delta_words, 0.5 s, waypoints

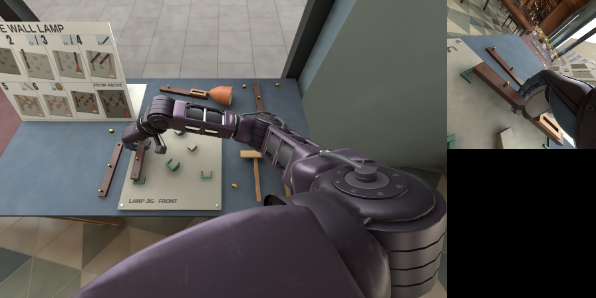R -261 505 262, -13 99 5, -99 -13 -5, 19, tips 13 24 104, 17 56 105, 3 56 105, -11 55 102, -23 52 92. Base. Head -22 63. Camera 552, 0 89 45, 100 0 0

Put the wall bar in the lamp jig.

R right 1 down 2 tipaway 0 close 15t500515495i500491498m500498499r500497499l500501500 B500500500
